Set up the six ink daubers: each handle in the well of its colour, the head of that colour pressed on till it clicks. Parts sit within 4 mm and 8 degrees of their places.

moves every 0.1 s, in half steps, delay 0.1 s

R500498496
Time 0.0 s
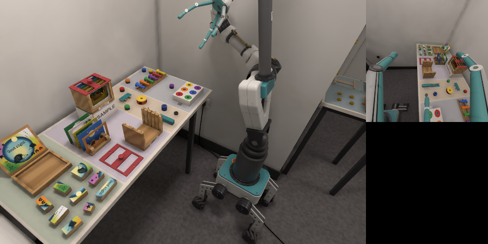C542 R515580478442555440444526579175t500404700i583548700m417548700e555606580

B502503504
B506511514
B512523527
B518535540
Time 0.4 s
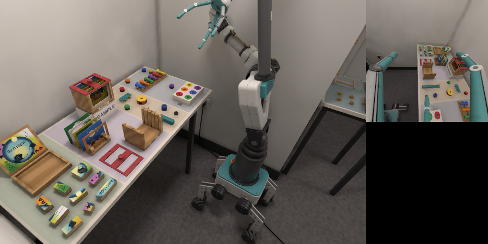C542 R511580474444554438441527576175t500404700i583548700m417548700e545606575

B523545552
B526553561
B529558568
R502498496 B530559571
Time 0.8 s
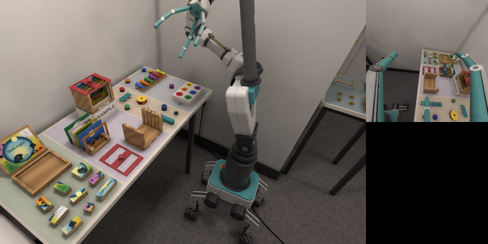C542 R488580443455555430429526566175t500404700i583548700m417548700e506605549

B529558571
B527556567
B525551561
B522543553
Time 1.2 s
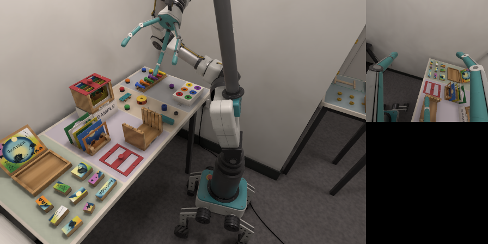C542 R471581405470555422418526551175t500404700i583548700m417548700e468606515

B518534542
B513523529
B506512515
hold
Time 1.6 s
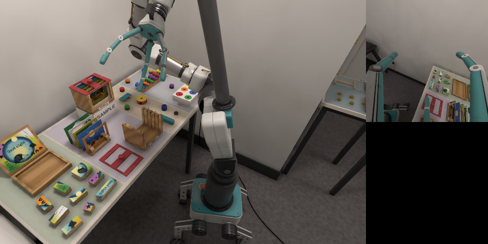C542 R465581386477556420414526543175t500404700i583548700m417548700e452606497

hold
hold
hold
hold
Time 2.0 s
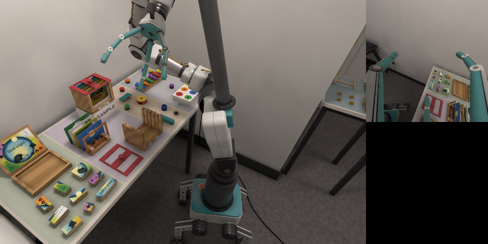C542 R466580389477555420414527543175t500404700i583548700m417548700e453606497

hold
hold
hold
hold
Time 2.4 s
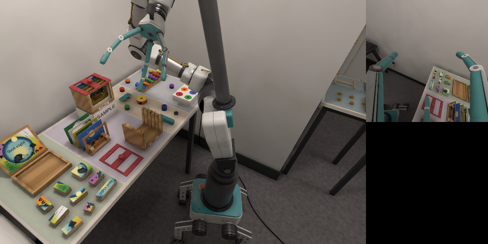C542 R466580388477555420414526543175t500404700i583548700m417548700e452606496

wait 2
R504494497
R506486496e509492509
R508474497e514482512
R509464496501500503500e520472515
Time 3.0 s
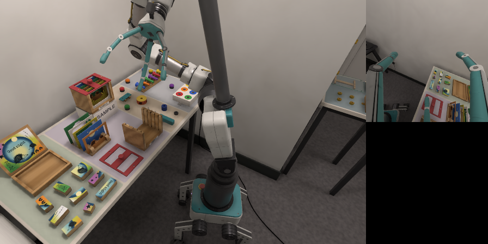C542 R466579388477555420414526543175t500404700i583548700m417548700e453604497

R508458497e522468514
R502452496e525462513
R504442497e528456512
R506432496e529450510
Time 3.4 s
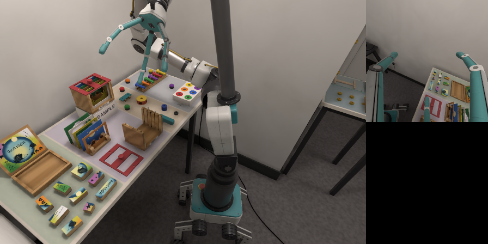C542 R467571388477555420413525543175t500404700i583548700m417548700e458597498

R504428497e529446508
R502432496e529446510
R502438496e527450509
R502440496e524454510
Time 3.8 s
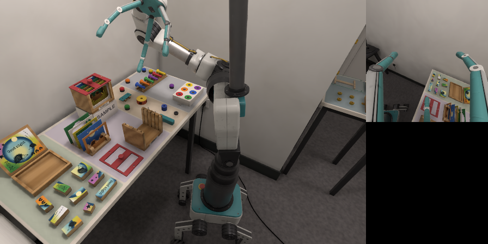C542 R467560388477555420413525543175t500404700i583548700m417548700e462587499

R501440498e524452510
R502438496e524448510
R502442496e520452508
R500442496e519452507
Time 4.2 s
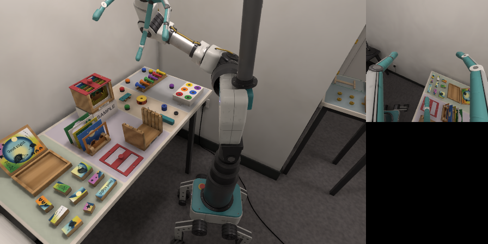C542 R467550388477555420413525543175t500404700i583548700m417548700e466578500

R499440497e519450507
R499438497e519448507
R501436498e517448506
R502438496e517446506
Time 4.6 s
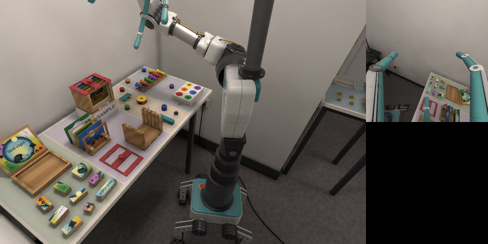C542 R467541388477555420413525543175t500404700i583548700m417548700e469569500

R499440497e514450507
R499440497e514448507
R499440497e512448506
R499438497e512446506
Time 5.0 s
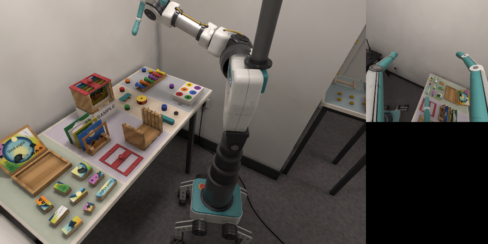C542 R466531388477555420413525543175t500404700i583548700m417548700e471560500

R500440496e511448505
R502444496e510450507
R502446496e508452506
R501444498e508450506
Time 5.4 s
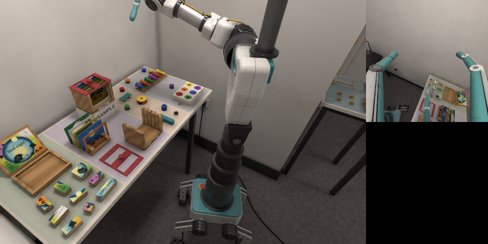C542 R466522388477555420413525543175t500404700i583548700m417548700e473550501

R501444498500500500500e508450506
R500444496e506450505
R500444496e505450507
R500442496e505448507
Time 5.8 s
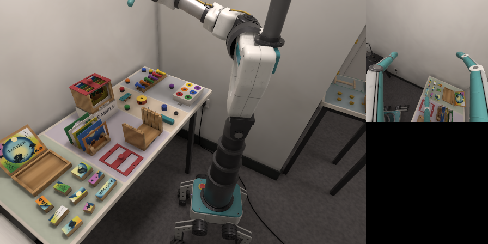C542 R466513388477555420413526543175t500404700i583548700m417548700e474542501

R502442496e505446507
R502440496501500498500e504446505
R502444496e504450506
R502444496e504450506
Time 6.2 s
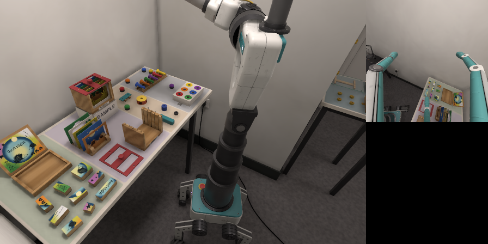C542 R466504388477555420413526543175t500404700i583548700m417548700e475532501

R502446496e503452508
R502444496e503450508
R502446496e503452508
R502452496e502456510
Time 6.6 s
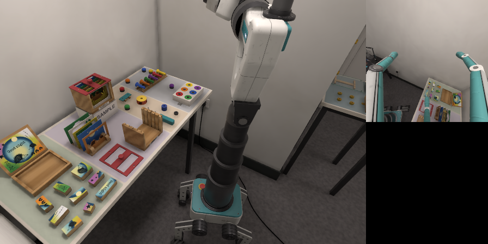C542 R466495388477555420414526543175t500404700i583548700m417548700e475523501

R502460496e501464512
R502468496e502472510
R504478497e502482510
R504486497
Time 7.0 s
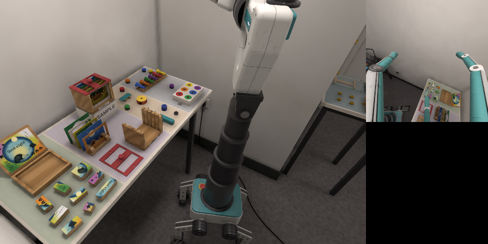C542 R465490388477555420414526543175t500404700i583548700m417548700e475517502

hold
hold
hold
R481502515488508489500t500503500i498499500m502499500
R456510538475516478500t500508500i493496500m507496500
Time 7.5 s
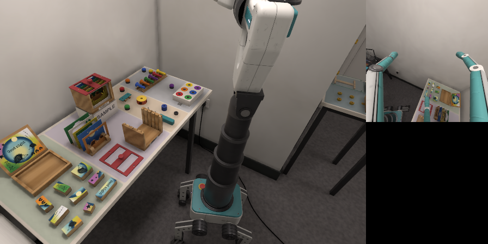C542 R465489388477555420414526543175t500404700i583548700m417548700e475517502

R425524572458526463500t500512500i490494500m510494500
R405536597446532452500t500511500i490495500m510494500
R398550612437536443500t500511500i491495500m509495500
R402562616434538437500t500511500i491495500m510495500
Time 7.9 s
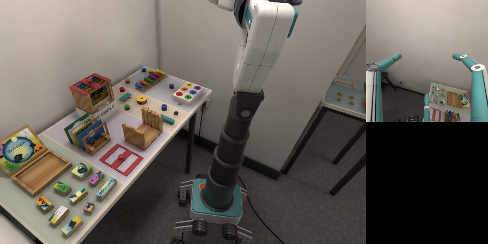C542 R453492399475541412428553545152t500418700i571541700m429541700e479538516

R414572611434536437500t500511500i491494500m509495500
R426578604434534437500t500511500i491494500m509495500
R444578592434530437500t500511500i490494500m509494500
R457578584434526437500t500511500i490495500m509494500
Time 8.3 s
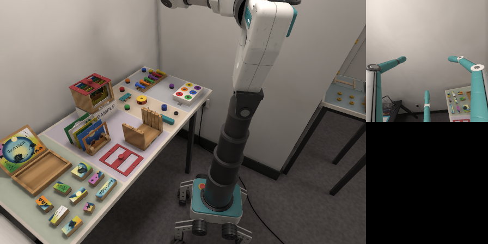C542 R438502418467517407462588529125t500432700i560534700m440535700e492564530

R471572575433522438500t500511500i490495500m510494500
R479568568430518439500t500511500i490494500m510495500
R489562562426514442500t500511500i490494500m510495500
R494558560422512442500t500512500i490494500m510494500
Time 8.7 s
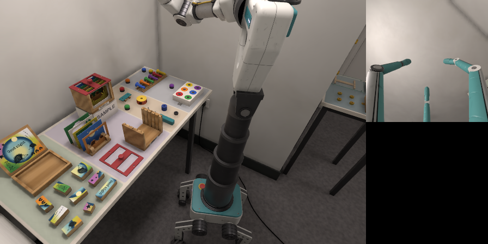C542 R432513431458494409498600495096t500447700i547527700m453527700e509585536

R498552562417512442500t500512500i490494500m510494500
R501548568413510442500t500512500i490494500m510494500
R502548580406510443500t500512500i489494500m511494500
R502552593401512443500t500512500i489494500m511494500
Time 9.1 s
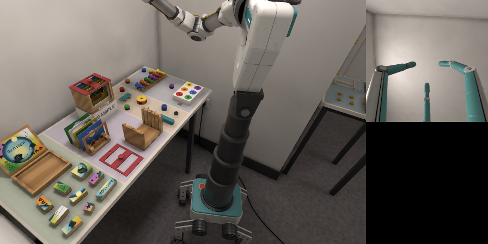C542 R430520442447470421527583451066t500462700i535520700m465520700e527603534

R501562613397516443500t500511500i489494500m511494500
R500572626396518444500t500506500i495497500m505497500
R501582633400522449500t500504500i495497500m505497500
R500588635409524453500t500505499i495497499m505497499
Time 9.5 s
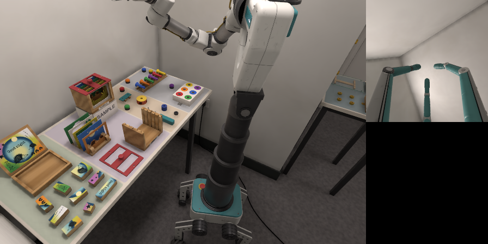C542 R429529463428453448541531414041t500474700i524514700m476514700e549618526

R500594635418524458500t500511497i487493496m513493496
R499598632425524462500t500499500i499500500m501499500
R501602629432524463500i503502501
R503604625435526464500m494503502
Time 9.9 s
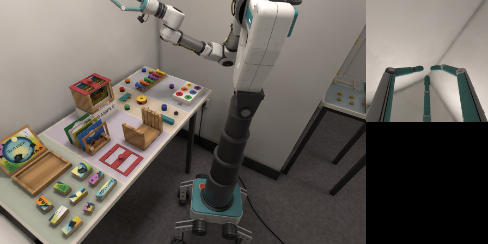C542 R427544487412456480531480407027t500479699i517510698m483510698e566625518

R507608623437526465500e572502483
R510610620438528468500i501500500e563500483
R514612617441528470500e556500484
R516616614443528471500e549500483
